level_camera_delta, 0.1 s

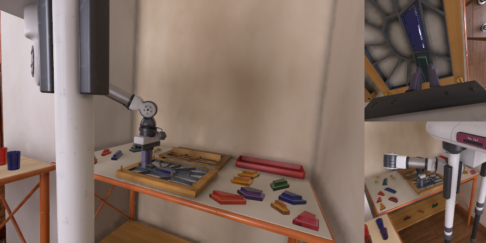R -128 261 799, 0 100 1, -49 1 -87, 16. Base. Camera 297, 1 10 100, 100 -6 0

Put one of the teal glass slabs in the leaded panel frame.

R500501500500500500515 B500500500
